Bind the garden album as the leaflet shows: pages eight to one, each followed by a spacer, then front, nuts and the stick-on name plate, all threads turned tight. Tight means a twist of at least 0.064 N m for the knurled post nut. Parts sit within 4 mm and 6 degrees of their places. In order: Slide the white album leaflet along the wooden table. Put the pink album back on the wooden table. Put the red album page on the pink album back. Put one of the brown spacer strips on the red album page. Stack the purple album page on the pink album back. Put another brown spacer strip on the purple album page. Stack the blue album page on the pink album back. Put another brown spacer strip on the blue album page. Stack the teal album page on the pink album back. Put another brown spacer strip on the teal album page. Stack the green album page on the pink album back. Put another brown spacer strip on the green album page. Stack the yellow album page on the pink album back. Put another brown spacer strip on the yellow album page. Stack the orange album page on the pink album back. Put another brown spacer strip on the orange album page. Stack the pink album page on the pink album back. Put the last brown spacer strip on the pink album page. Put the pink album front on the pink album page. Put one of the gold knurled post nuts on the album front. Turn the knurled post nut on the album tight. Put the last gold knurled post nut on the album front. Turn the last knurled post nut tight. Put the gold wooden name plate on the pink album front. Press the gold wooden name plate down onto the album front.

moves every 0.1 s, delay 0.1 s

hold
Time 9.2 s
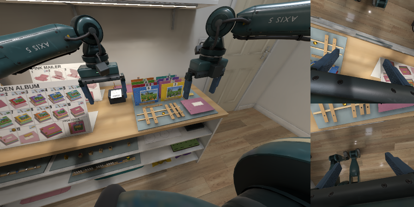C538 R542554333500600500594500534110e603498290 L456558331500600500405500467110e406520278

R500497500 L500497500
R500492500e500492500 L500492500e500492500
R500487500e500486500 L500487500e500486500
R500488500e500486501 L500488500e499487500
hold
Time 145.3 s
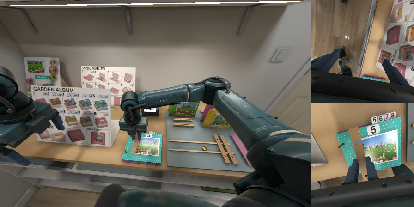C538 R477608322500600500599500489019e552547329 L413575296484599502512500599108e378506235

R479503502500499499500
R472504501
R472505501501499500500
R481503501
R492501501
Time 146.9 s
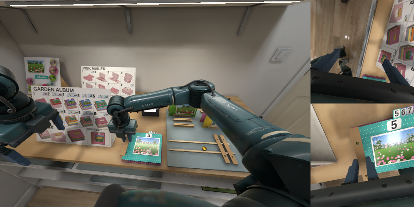C538 R465613323500600502600500491019e540549328 L413575296484599502512500599108e378506235

R500506500
R500505500
R500505500
R500505500
R500506500
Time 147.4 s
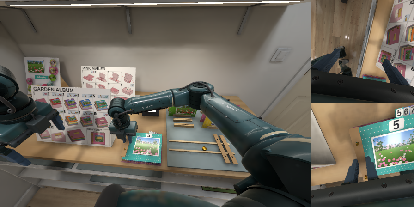C538 R465615323500600502600500491019e540551327 L413575296484599502512500599108e378506235

R500506500
R500505500
R500505500
R500505500
R500505500
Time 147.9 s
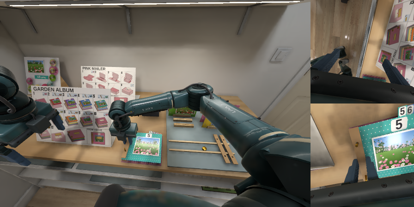C538 R465618323500600502600500491019e539552327 L413575296484599502512500599108e378506235

R500505500
R500506500
hold
hold
hold
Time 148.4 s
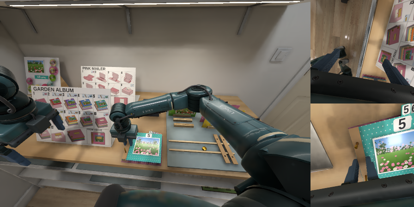C538 R465621323500600502600500491019e539553327 L413575296484599502512500599108e378506235

R500500500500500500510
R500500500500500500507
hold
hold
R500497500
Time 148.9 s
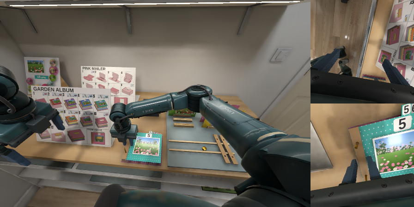C538 R465621323500600502600500491026e539553327 L413575296484599502512500599108e378506235

R500486500
R503474502500502500500
R513466509500508500500
R524466516500514500500
R535473524499519500500
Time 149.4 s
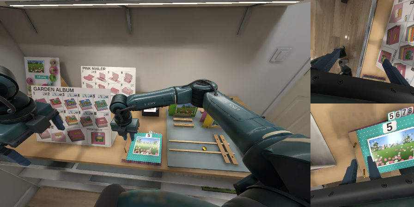C538 R470608326500600502598500481026e545547328 L413575296484599502512500599108e378506235

R541481527499522500500
R543485529500523500500
R543485529500523500500
R543485529500523499500
R543485529500523499500
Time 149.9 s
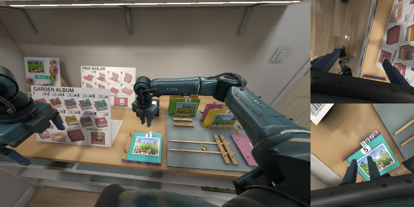C538 R492599341501600501583500444026e566542327 L413575296484599502512500599108e378506235

R543485528500523500500
R543484528500524500500e532490490
R543484529500524500500
R543485529500523500500
R543485529500523500500
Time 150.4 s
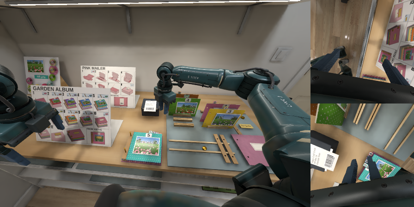C538 R515590356500600501552500414026e582538322 L413575296484599502512500599108e378506235

R543485529500523499500
R543485528500523499500
R543485528500523500500
R542485528500523500500
R538486526500521500500
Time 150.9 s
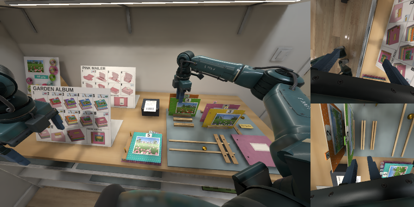C538 R537582370500600500512500401026e590536318 L413575296484599502512500599108e378506235

R530489521500517500500
R521492514500511500500
R511496507500505499500
hold
hold
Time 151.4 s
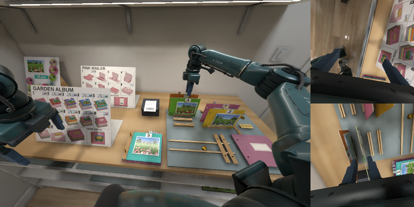C538 R547579377500600499494499400026e591535317 L413575296484599502512500599108e378506235

R499500500501500500500
hold
R500504500
R500515500
R500526500e502505499
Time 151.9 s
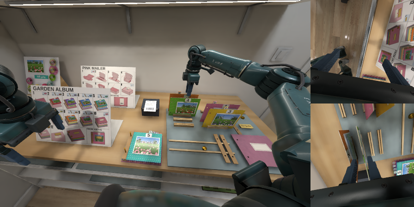C538 R547581377500600500494500400026e592536317 L413575296484599502512500599108e378506235

R500529501
R500524501500500501500
R500514500
R500505500
hold
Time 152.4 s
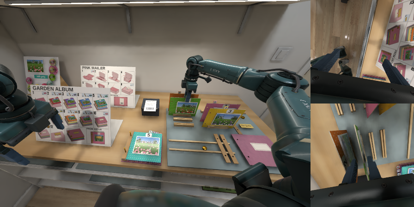C538 R547590377500600500494500400026e592538317 L413574296484599502512500599108e378505235

hold
R500500500500500500474
hold
hold
hold
hold
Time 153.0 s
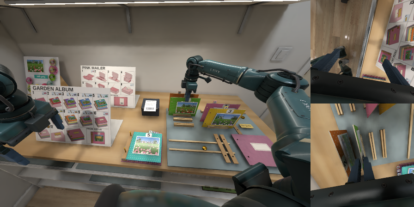C538 R547590377500600500494500400002e592538317 L413574296484599502512500599108e378505235

hold
R500496500 L503500503501501499500
R500485500 L512498512505506496500
R498472498499501500500 L523496522510512493500e500500505
R490463493497506502500 L534494531514518490500e500502508
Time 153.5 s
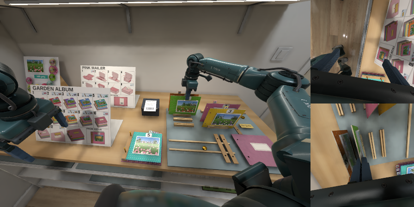C538 R547585377500600500493500400001e592536317 L418574300490599510520492598108e378506236

R480460486495512504500 L541493537517521487500e500505510
R468463478492519506500 L544492541519523486500
R460467473489523508500 L545491541519523486500
R456471470488525509500 L545490540519523486500
R454473470488526509500 L546489540519524486500
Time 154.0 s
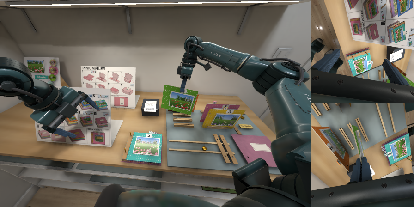C538 R530567365486598487462483409001e588531319 L441570320523590537549456575108e378512244

R453477469488527509500 L546489539519524486500
R451482468488527510500 L545489538519523485500
R450486468487527510500 L544489536519523485500e506528526
R450489468487527509500 L541490533518521487500e509530527
R451492469488526509500 L533492527515517490500
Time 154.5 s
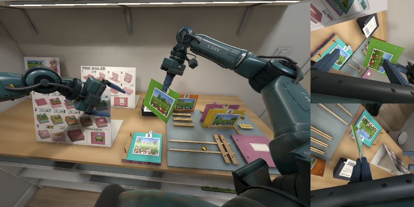C538 R505558349462590479430457443001e585531320 L464565339561565545557424532108e381525257

R455495472489524509500 L522495518510512492500
R463496477491520508500 L511496509
R473498483493515505500
R486499492 L501499500501500500500
R496500498499502501500
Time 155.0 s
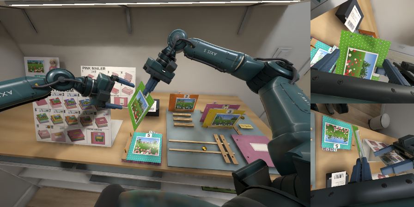C538 R488556338446582481422443473001e584532321 L470563344570557544554418519108e383531262

hold
hold
R500500500
hold
B499498501
B496492503
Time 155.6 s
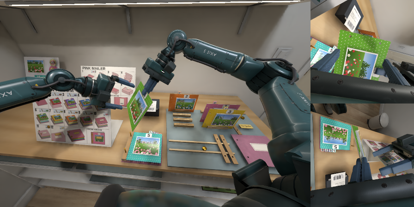C538 R488556338446582481423443473001e585532321 L470563344570556544554418519108e383531262

B492485506
B488478508
B486472511
B484468512
B483465513
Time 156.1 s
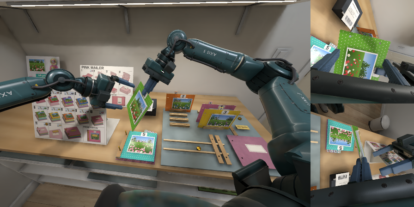C538 R488556338446582481423443473001e585532321 L470563344570556544554418519108e383532262

B482465514
B483466514
B484468512
B486472510
B488478509
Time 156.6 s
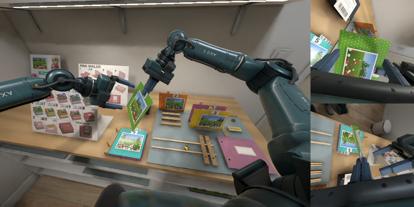C538 R488556338446582481423443473001e584532321 L470563344570557544554418519108e383531262

B492485507
B496492504
hold
hold
L499500500
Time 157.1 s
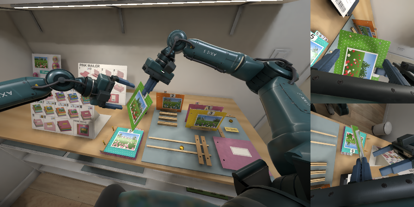C538 R488556338446582481423443473001e585532321 L470563344570557544554418519108e383531262

hold
hold
L509506503500501500500
L518512506500501499500
L521514507500501499500
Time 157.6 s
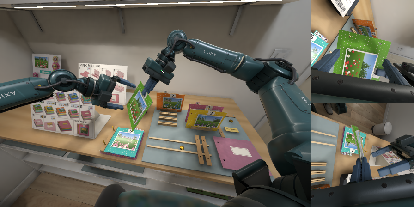C538 R488556338446582481423443473001e585532321 L474565345571556543554418519108e385532264

L515511506500501499500
L507506503
hold
L501500500
hold
L501500500500500500460
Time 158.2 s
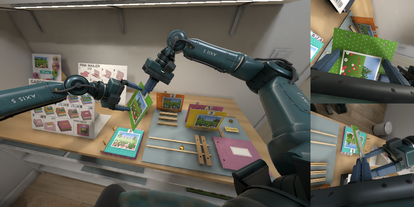C538 R488556338446582481422443473001e585532321 L478568346571556543554418518108e388534267

L500500500500500500460
L500500500500500500460
L500501500500500500460
L500501500500500500490
L500501500500500500490
L500500500500500500490
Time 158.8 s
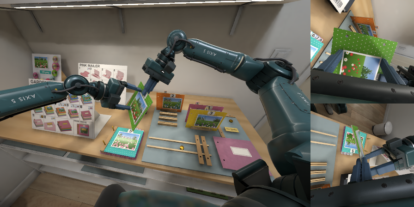C538 R488556338446582481422443473001e584532321 L478568346571556543554418518094e388534267

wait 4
R500500500500500500527
hold
hold
R500500500
hold
hold
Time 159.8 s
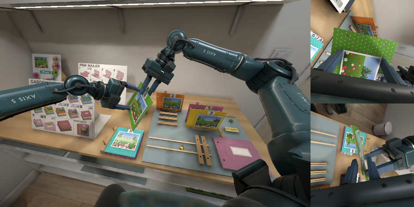C538 R488556338446582481422443473028e584532321 L478568346571556542554418518094e388534267

R504495501
R510485504
R519476507500499500500 L499504498498497502500
R529471510501498500500 L495511495494492505500
R539481512502495499500 L490519491489487509500
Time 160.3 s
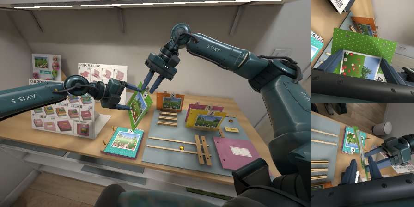C538 R494549340447582481423443472028e587529319 L477569346569558543554419521094e388531267

R546500514504492497500 L485526488485482512500
R549515515505489495500 L483531486483479514500
R550520516505488495500 L481533484482478515500
R550520515505488495500 L480533482482477516500
R550520515506489495500 L480532482482476516500
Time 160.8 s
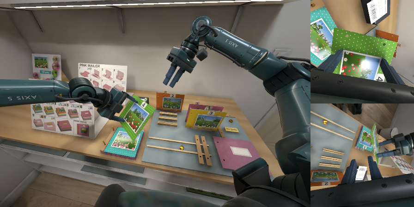C538 R518552348455587479426450455028e597533314 L469584339537583542557444560094e397513269

R550520515506489495500 L481531481481476515500e530484514
R550521515506488495500 L481531481481477515500
R549522516505488495500e512503490 L482530481482478515500
R548524515505488495500e511503491 L483529480483478514500
R548524515506488495500e511504490 L485525482485481512500
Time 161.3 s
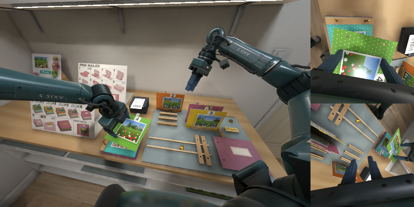C538 R541561355466592480432461438028e603535309 L459599330501597523538479590094e409508275

R548525515506488495500 L488519486488485510500
R547526515506488495500 L493512491492491506500
R546527515506488495500 L497504497497496503500
R546528515506488496500
R545528515506489496500
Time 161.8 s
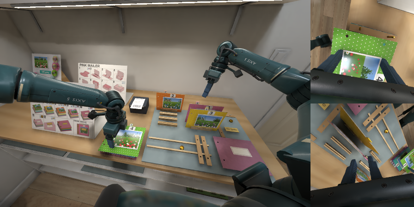C538 R569576364479596484447475419028e608539304 L454607324482598503517500598094e417512280

R545530514506489495500 L500500500
R544530514506488495500
R544530514505488495500
R544531515505488495500
R544531515506488495500
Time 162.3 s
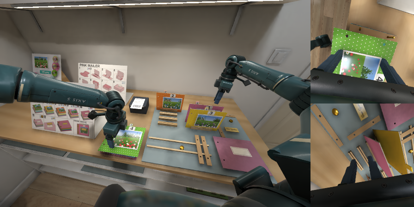C538 R592592371489599490463486408028e609542303 L454607324482598503517500598094e417512280

R544530514506489495500
R542530514506489495500
R541531514506489495500
R532530511505491496500
R519527507503495498500
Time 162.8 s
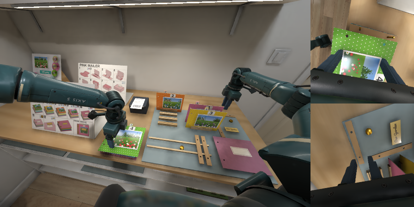C538 R614608378499600498481498402028e607547305 L454607324482598503518500598094e417512280

R507519503
R501509501
hold
hold
hold
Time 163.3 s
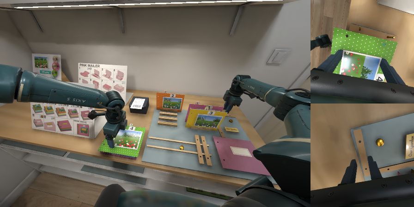C538 R617615380499600500484500401028e605549306 L454607324482598503517500598094e417512280

R498511500 L495502507
R497522499500501499500 L490504514500501500500
R497524499 L488505517500502500500e493514503
R498518500 L489504515e491515502
R499510500 L493502509e493511501
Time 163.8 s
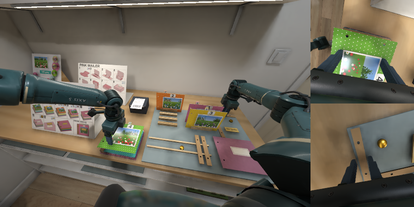C538 R616623379500600500483500401028e604552307 L450609330482598503519500598094e415517281

hold
hold
hold
R500500500500500500471 L500500500
L500502500500501500500
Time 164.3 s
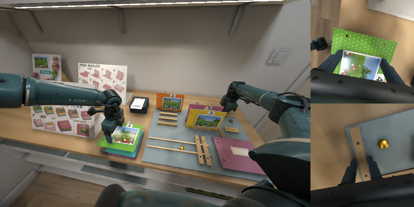C538 R616624379500600500483500401028e604552307 L449609331482598504519500598094e414518281

L500503500
L500504500
L500505500
L500506500
L500506500
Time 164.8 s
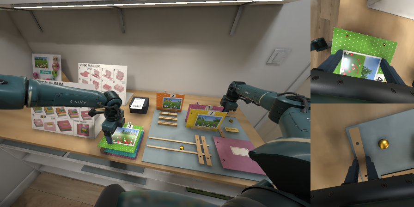C538 R616624379500600500483500401019e604552307 L449612331482598504520500598094e414519282

L500505500
L500505500
L500505500
L500506500
L500505500
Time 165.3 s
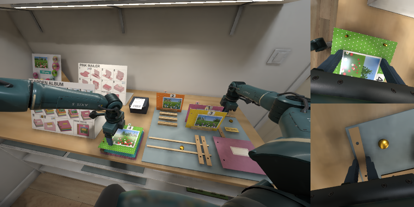C538 R616624379500600500483500401019e604552307 L449615331482598504520500598094e415521282

L501505500
L501505500
L500506500
L500505500
L500505500
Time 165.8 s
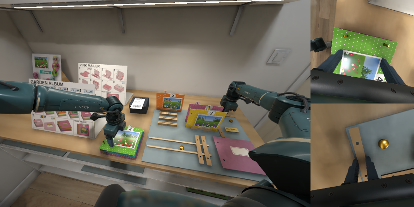C538 R616624379500600500483500401019e604552307 L449618331482598504520500598094e415523283

L500505500e498507501
L500504500e496507500
L500502500
hold
hold
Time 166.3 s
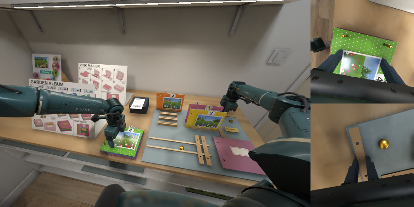C538 R616624379500600500483500401019e604552307 L449619331483598504520500598094e414525283

L500500500500500500514
hold
hold
hold
R500498500 L500498500
R498488499500499500500 L500487499
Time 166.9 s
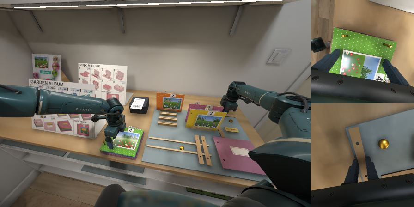C538 R616624379500600500483500401019e604552307 L449619331483598504520500598108e414525283

R493476499500498500500 L498475498
R482466498500495500500 L490466491
R471462497500491500500e511482491 L480464483
R463461496500489500500 L470469474
R461462496500488501500 L465475469
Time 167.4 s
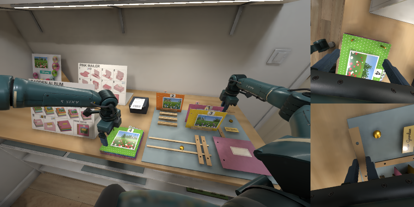C538 R607609378501600501493501400019e609544303 L444605326483598504520499598108e405514275

R460462496499488501500 L463478467
R460463496499488500500 L463478466
R457465497500487500500 L463478466e462495457
R455468497500487500500 L462479466e463501455
R451474497499487501500 L462479467e464508452
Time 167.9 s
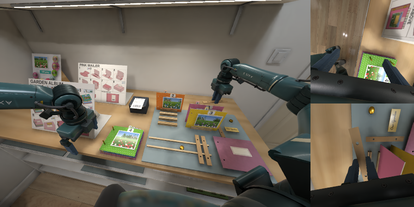C538 R586590376500600501515501401019e607540305 L424593309483598504520499598108e385508253

R449481498499487501500 L463478467e469509450
R447489499500487500500 L463478467e473510448
R445493500500487500500 L463478467e476516447
R444498500500488500500 L463479467e480520448
R444500500500488501500 L464481469e486519451
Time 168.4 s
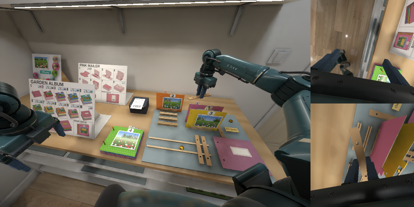C538 R561583376501600500536500407019e600538312 L407583294483598505520499598108e373514231

R445501499500488501500 L471484475
R445500499500488500500 L479488481
R445500497500488500500 L489493491
R446500493500487500500 L496498497
R447501489500487501500 L500500500
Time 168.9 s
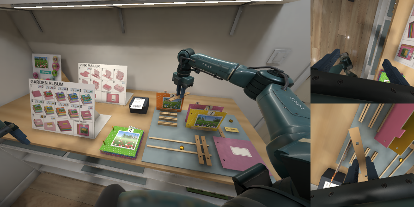C538 R530583374501600500557500418019e581538323 L393575282483598504520499598108e368521213

R447500485500487501500
R448500482500488500500
R449500479500488500500
R450501477500488500500
R450500476500488501500
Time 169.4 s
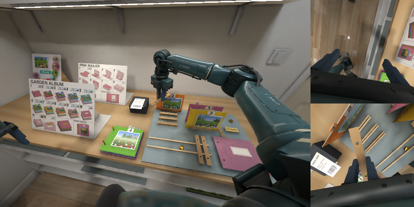C538 R502583366501600500574500433019e565538328 L393575282482598504520500598108e368521213

R450501476500488500500
R451502475500488500500
R453506474500487500500
R454509472500487501500
R456513470500487501500
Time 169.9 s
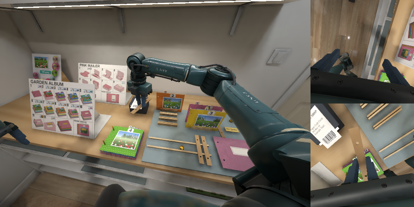C538 R477584352501600500588500452019e546538329 L393575282482598504520500598108e368521213

R458517468500487500500
R461521467500487500500
R464524468500487500500
R469529471500488501500
R474534476500491500500
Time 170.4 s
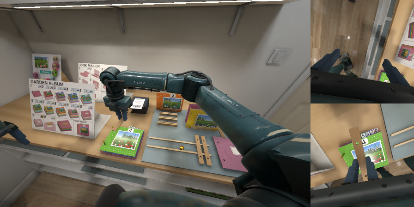C538 R456595336501600500596500473019e529544326 L393575282482598504520500598108e368521213

R484534485500495500500
R493528493500497500500
R499515499500499501500
R500505500
hold
